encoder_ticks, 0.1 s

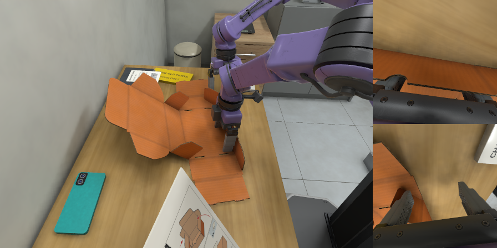R joints 99 52 63 99 -51 -76 -48, 494 -209 37, -9 24 -97, -95 -31 1, 88. L joints 112 1 45 87 -45 -59 101, 485 -4 15, 3 1 -100, -31 95 0, 94. Torso joints 720. Base. Camera 514 539 566, 12 -72 -69, -99 -16 0
3170,2642,2770,3169,1465,1186,1505,88,3320,2055,2560,3041,1532,1379,3201,94,720,0,0,2048

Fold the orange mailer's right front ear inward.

3164,2574,2781,3119,1486,1186,1518,88,3311,2051,2555,3037,1525,1387,3199,94,720,0,0,2048
